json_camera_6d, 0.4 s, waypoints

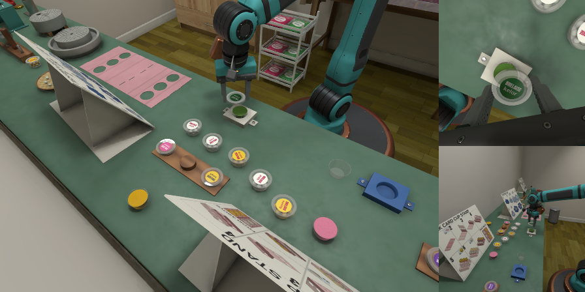R 51 -153 785, 6 65 76, -99 10 -1, 58. Camera 585, -6 -65 -76
{"arm": {"position": [0.051, -0.153, 0.785], "rotation": [0.081, 0.755, -0.651, -0.995, 0.102, -0.006], "gripper": 0.058}}

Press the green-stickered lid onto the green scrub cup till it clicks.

{"arm": {"position": [0.064, -0.136, 0.804], "rotation": [0.080, 0.749, -0.657, -0.995, 0.100, -0.007], "gripper": 0.048}}
